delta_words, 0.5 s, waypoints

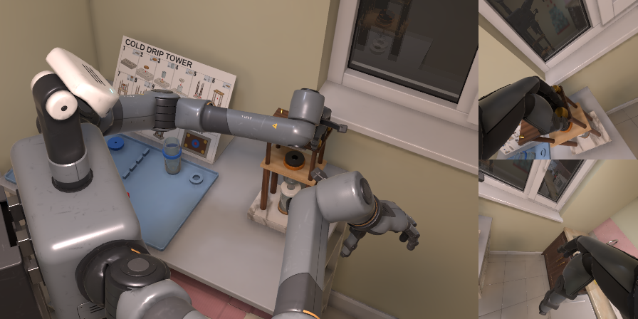R 285 978 733, 0 100 0, 92 0 40, 96, tips 17 -13 122, 29 106 123, 6 107 125, -18 107 121. L 235 1154 1184, 0 100 0, -35 1 -94, 19, tips 17 -27 124, 25 -65 125, 6 -61 125, -13 -40 67. Base. Camera 2315, 2 72 69, 100 -3 0

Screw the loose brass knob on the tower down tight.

R right 0 L left 1 down 1 cw 55 tipleft 1 close 18t500487497i499507498m500504497r500500495 B500500500
